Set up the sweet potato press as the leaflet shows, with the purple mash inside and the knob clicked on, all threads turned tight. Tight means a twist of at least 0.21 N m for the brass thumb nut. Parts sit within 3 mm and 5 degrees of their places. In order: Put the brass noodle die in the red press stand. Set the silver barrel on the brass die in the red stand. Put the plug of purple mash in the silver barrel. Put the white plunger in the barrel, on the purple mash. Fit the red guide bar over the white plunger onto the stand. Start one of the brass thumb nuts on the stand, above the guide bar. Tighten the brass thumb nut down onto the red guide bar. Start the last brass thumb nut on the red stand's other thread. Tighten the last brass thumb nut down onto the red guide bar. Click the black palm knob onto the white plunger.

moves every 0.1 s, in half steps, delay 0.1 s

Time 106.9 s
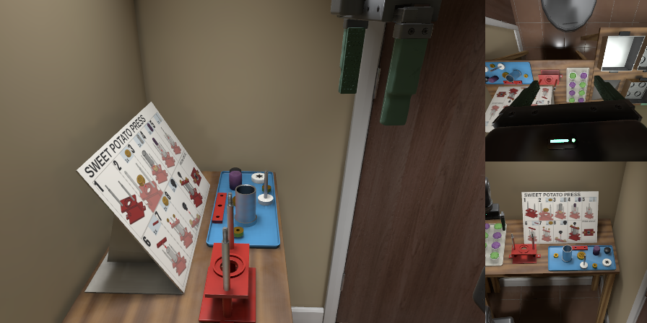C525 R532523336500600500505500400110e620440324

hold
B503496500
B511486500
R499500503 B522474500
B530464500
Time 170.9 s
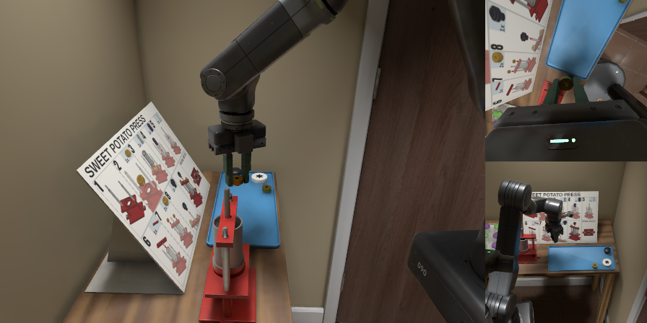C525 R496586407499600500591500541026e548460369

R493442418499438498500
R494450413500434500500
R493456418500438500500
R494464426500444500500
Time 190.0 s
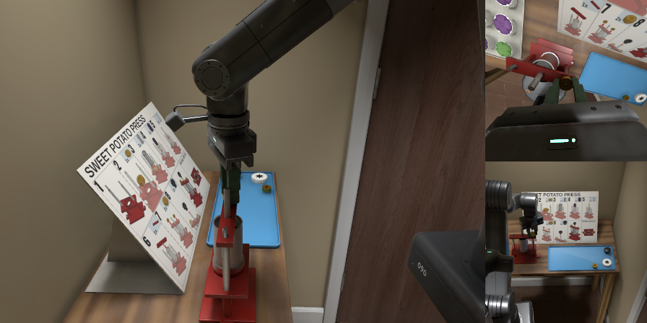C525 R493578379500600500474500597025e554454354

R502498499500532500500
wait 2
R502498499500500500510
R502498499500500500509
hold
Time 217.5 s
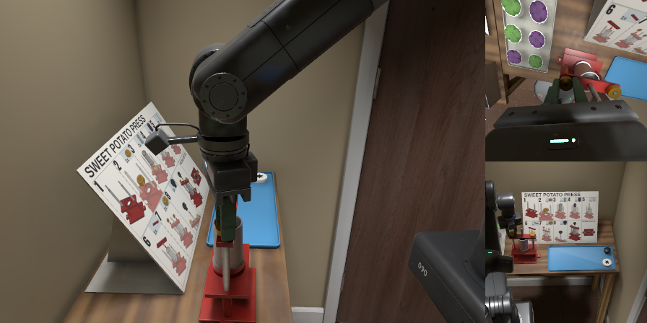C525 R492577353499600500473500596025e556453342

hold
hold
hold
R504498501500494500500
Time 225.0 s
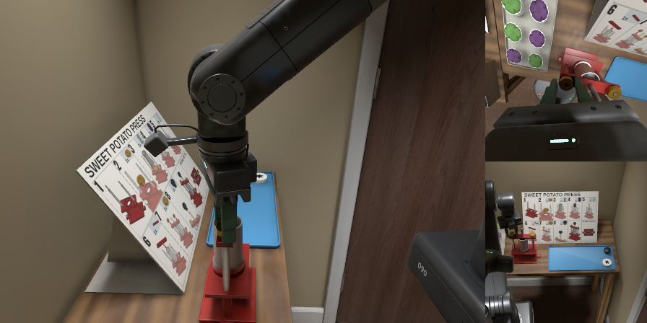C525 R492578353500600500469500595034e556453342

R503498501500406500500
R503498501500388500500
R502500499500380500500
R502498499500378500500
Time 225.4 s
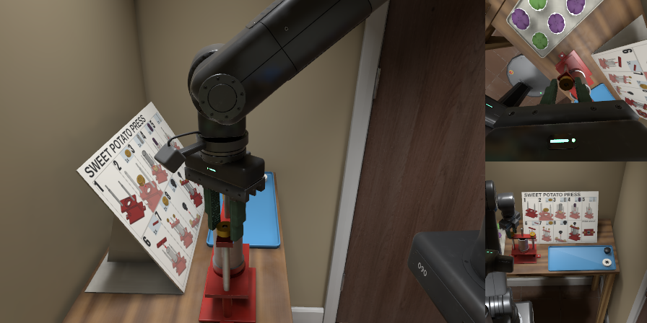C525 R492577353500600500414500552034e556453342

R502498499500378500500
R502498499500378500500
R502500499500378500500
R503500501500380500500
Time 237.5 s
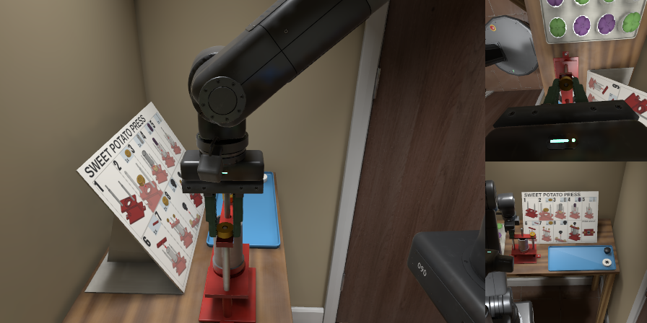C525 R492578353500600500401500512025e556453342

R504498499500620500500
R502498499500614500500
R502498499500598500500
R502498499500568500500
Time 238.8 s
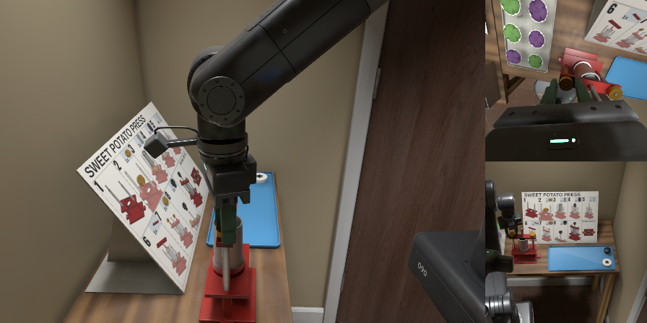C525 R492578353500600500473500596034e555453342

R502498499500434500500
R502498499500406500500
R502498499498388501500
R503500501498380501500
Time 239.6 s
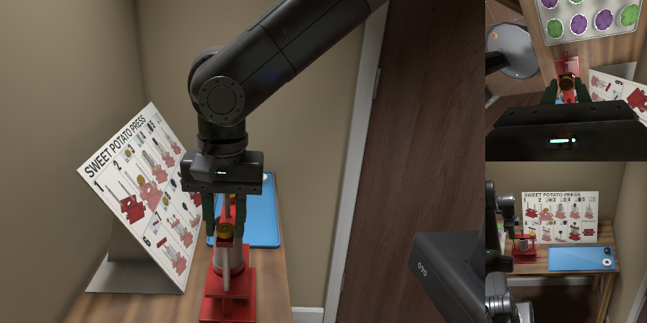C525 R492578353500600500400500499034e556453342

R502500499500378500500
R502500499500378500500
R503498501500378500500
R503498501500380500500
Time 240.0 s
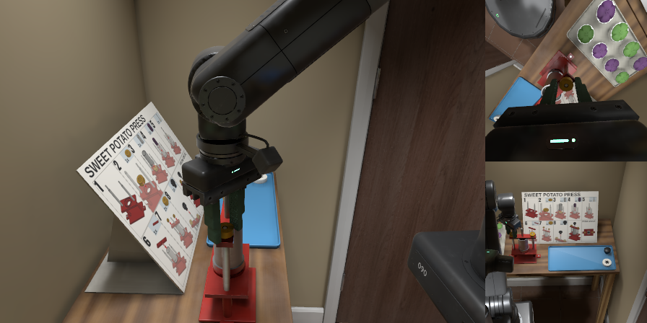C525 R492578353500600500438500421034e556453342

R502498499500380500500
R502498499500378500500
R502498499500378500500
R503498501500378500500
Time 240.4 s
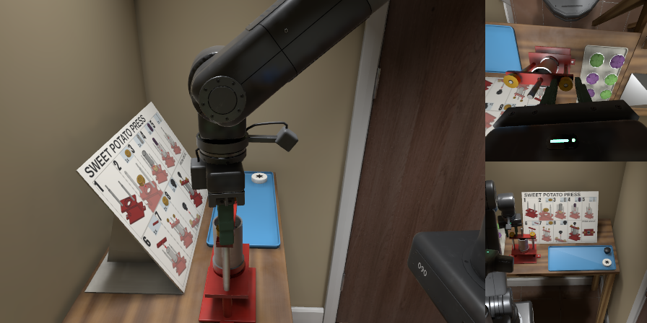C525 R492578353500600500522500403034e556453342

R503500501500378500500
R502500499500380500500
R502500499500380500500
R502498499500378500500
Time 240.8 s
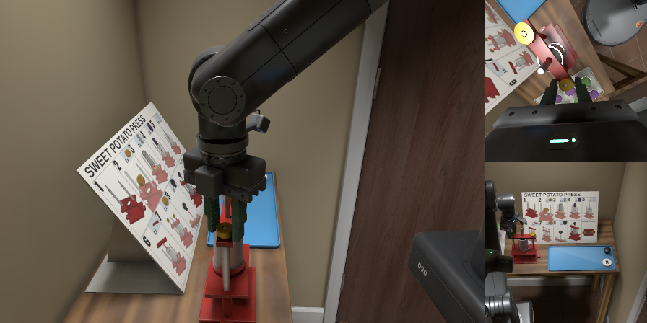C525 R492578353500600500590500456034e556453342

R503498501500378500500
R502498499500378500500
R502498499500382500500
R502498499500394500500
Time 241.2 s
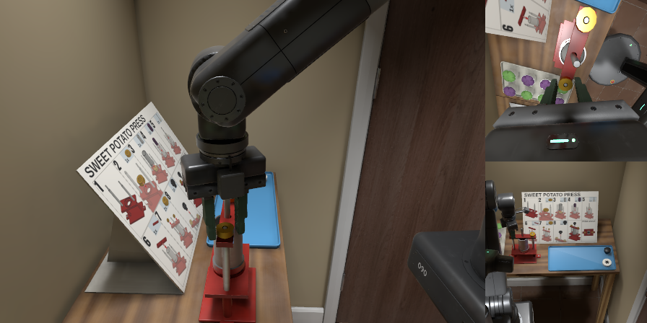C525 R492578353500600500591500542034e556453342

R503498501498414501494
R503498501498450501500
hold
R502500499500498500494
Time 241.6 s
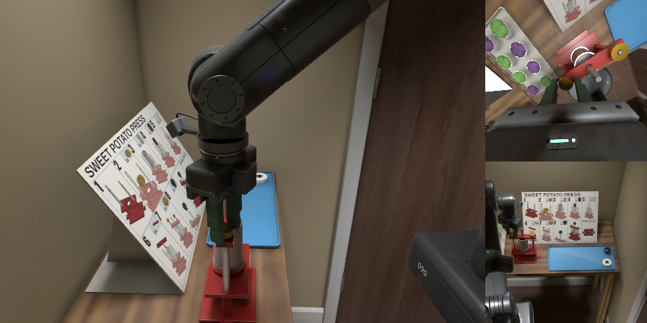C525 R492578353500600500550500587029e556453342

hold
R503500501500500500494
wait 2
R503500501500504500500
R503500501500526500500
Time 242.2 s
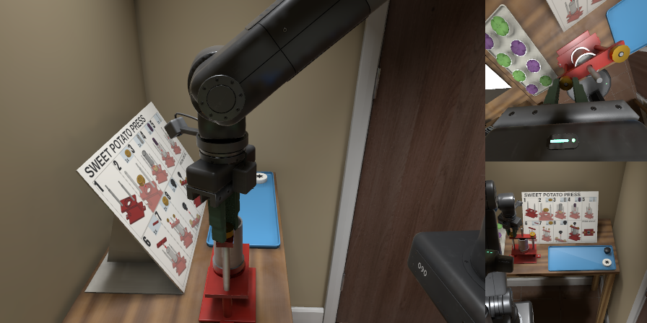C525 R492578353500600500549500587025e556453342

R503500501500554500500
R503500501500582500500
R503500501502604499500
R503500501502614499500
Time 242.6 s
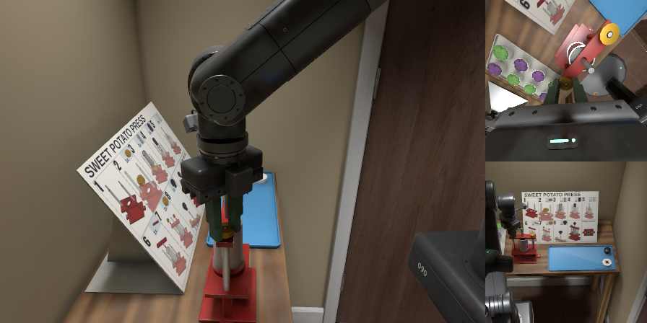C525 R492578353500600500582500557025e556453342

R503500501502616499500
R503500501500616500500
R503500501500616500500
R503500501500616500500
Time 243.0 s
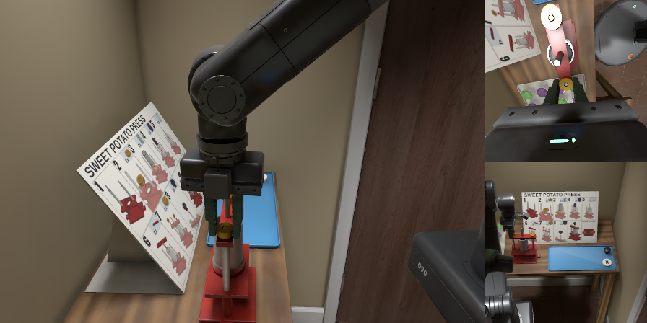C525 R492578353500600500597500475025e556453342

R504500501500616500500
R504500501500616500500
R504500501500616500500
R504500501499616498500
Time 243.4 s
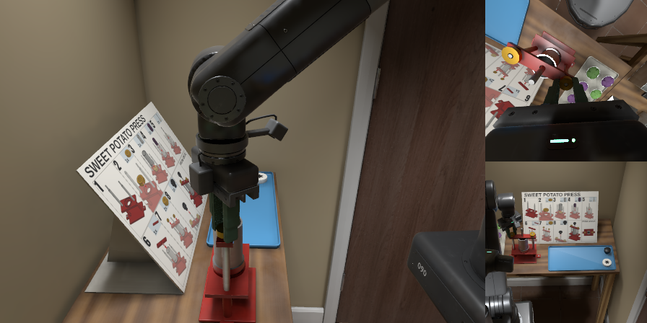C525 R492578353500600500545500411025e556453342

R504500501499616498500
R504500501500616500500
R504500501500616500500
R504500501500616500500
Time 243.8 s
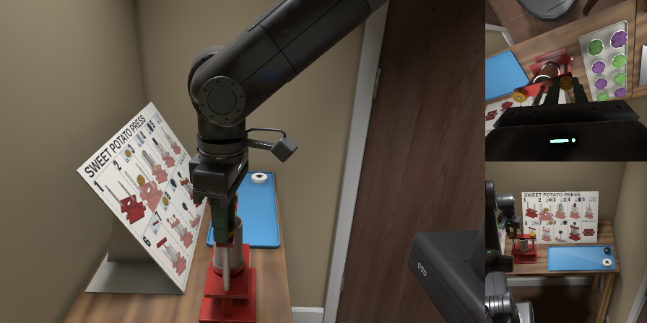C525 R492578353500600500463500407025e556453342

R504500499500616500500
R504500499500616500500
R504500499500616500500
R504500499500616500500
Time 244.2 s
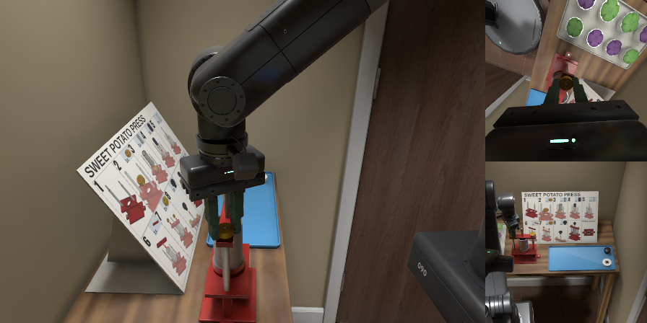C525 R492578354500600500406500466025e555453342

R504500499500612500500
R504500499500596500500
R504500499500572500500
R504500499500540500500
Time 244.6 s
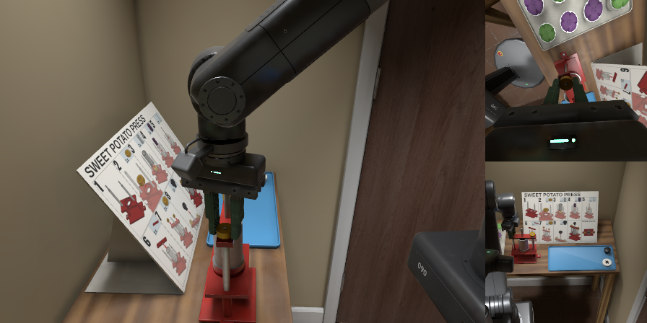C525 R492578353500600500408500540025e555453342

hold
hold
hold
R502500499500540500500
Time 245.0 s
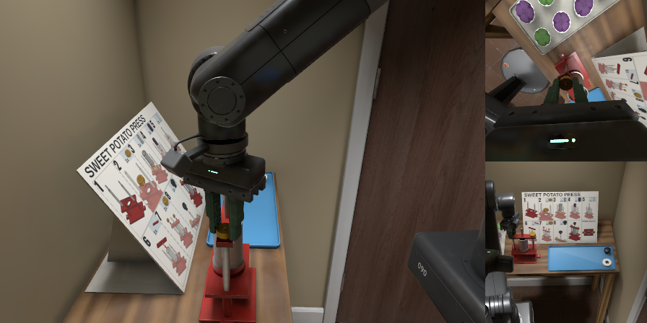C525 R492578353500600500413500550025e555453342

R502500499500572500500
R502500499500556500500
hold
R502500499500504500500
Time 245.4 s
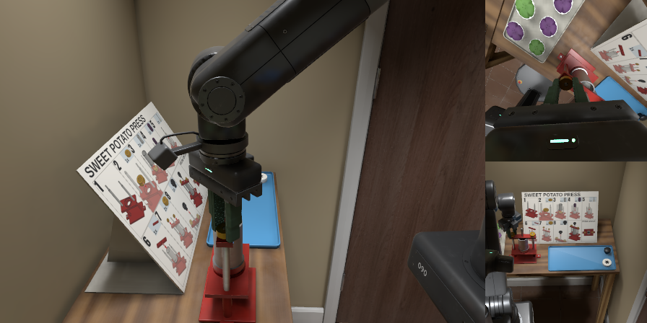C525 R492578353500600500436500577025e555453342

hold
hold
R502500499500540500500
R502500499500572500500
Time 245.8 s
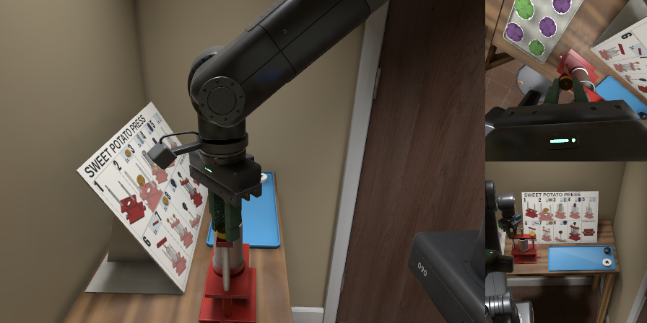C525 R492578353500600500439500579025e555453342

R502500499500556500500
R502500499500522500500
hold
hold
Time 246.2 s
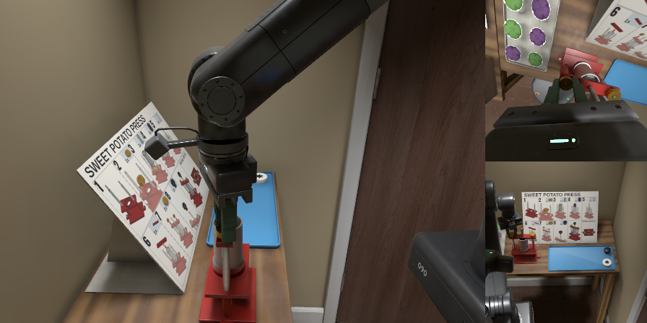C525 R492578353500600500468500595025e555453342

R502498499500500500510
R502498499500500500509
hold
hold
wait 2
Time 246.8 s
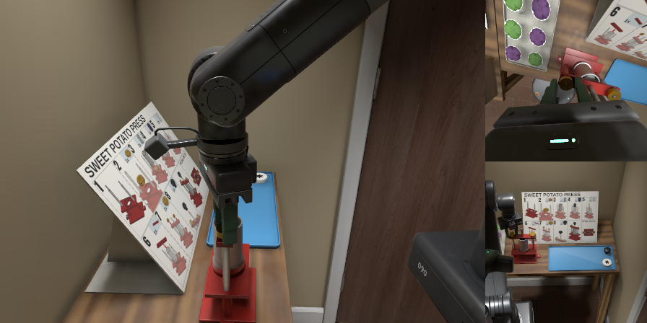C525 R492578353500600500468500595034e555453342

R502500499500494500500
R502500499500472500500
R502498499500446500500
R503498501501414502500
R503498501498392501500
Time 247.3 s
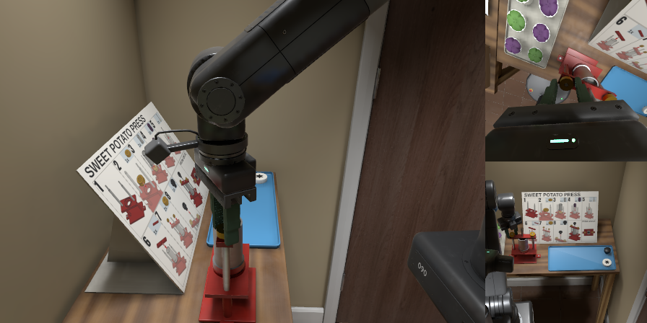C525 R492578353501600500449500586034e555453342

R502500499500382500500
R502500499500380500500
R502498499500380500500
R503498501500380500500
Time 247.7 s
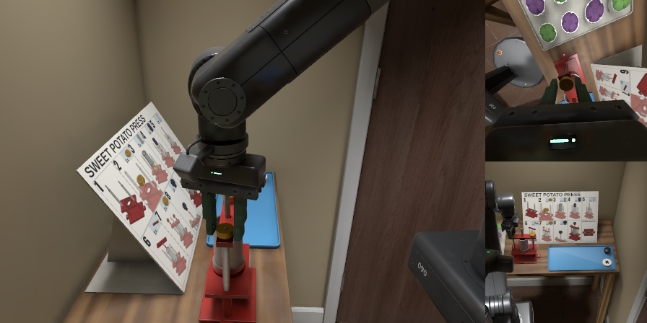C525 R492578353500600500402500521034e555453342

R503498501500378500500
R502498499500378500500
R502498499500380500500
R502500499500380500500
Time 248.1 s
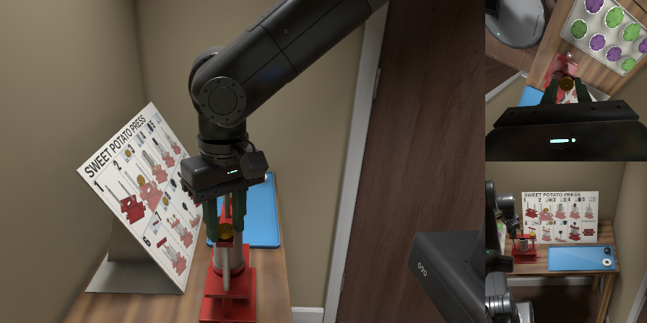C525 R492578353500600500422500437034e556453342

R503500501500380500500
R503500501500382500500
R502498499500402500500
R502498499500426500494
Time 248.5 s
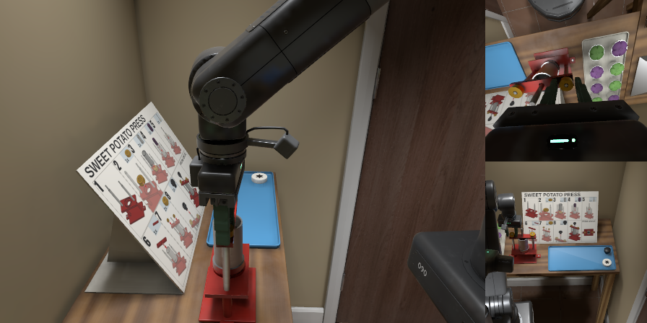C525 R492578353500600500498500400034e555453342

R502498499500458500500
hold
hold
R502498499500500500494
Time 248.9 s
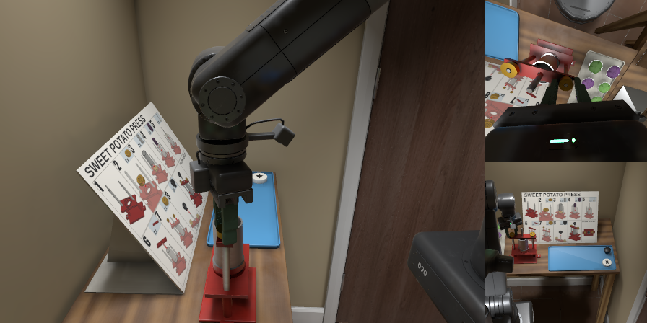C525 R492578353500600500533500405028e555453342

hold
R502498499500500500494
hold
R502498499500508500500
R502498499500540500500
